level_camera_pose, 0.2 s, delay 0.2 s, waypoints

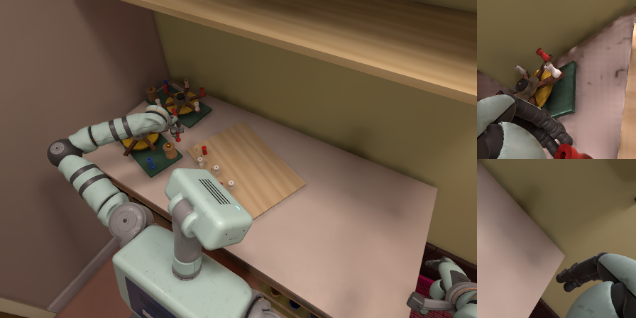R 360 587 126, -1 100 0, 53 0 85, 81, tips 13 -10 103, 18 89 104, 3 90 105. L -272 784 742, 0 100 1, -6 1 -100, 13, tips 13 -27 104, 21 -53 105, 5 -53 105. Base. Camera 919, -2 79 61, 100 3 0
R590647282499600500553500585081t500500500i500500500m500500500 L432696435500600501494501400013t500500500i500500500m500500500 B500500500

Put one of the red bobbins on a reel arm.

R590647282500600500553500585081 L408694435500600500518500402000t501491497i499504499m500503499
